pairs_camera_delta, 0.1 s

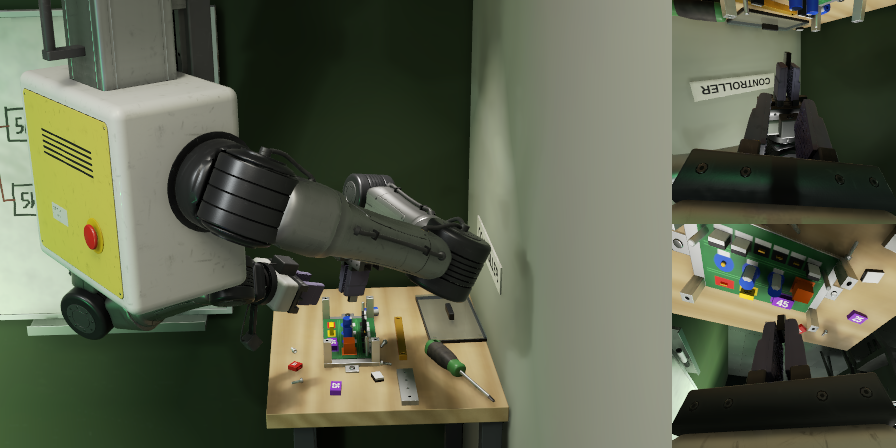R 28 112 1908, -17 94 30, 50 34 -79, 7. L -48 109 1824, 68 11 72, -61 -45 65, 27. Base. Camera 884, -2 -94 -34

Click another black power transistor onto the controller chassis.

R: position x=+7 y=+10 z=+14 rotation rx=+3.1 ry=-14.7 rz=-8.1 grip=-7 | L: position x=+0 y=+0 z=+0 rotation rx=+0.0 ry=+0.0 rz=+0.1 grip=+1 | base forward=+0 left=+0 turn_left=+0.0
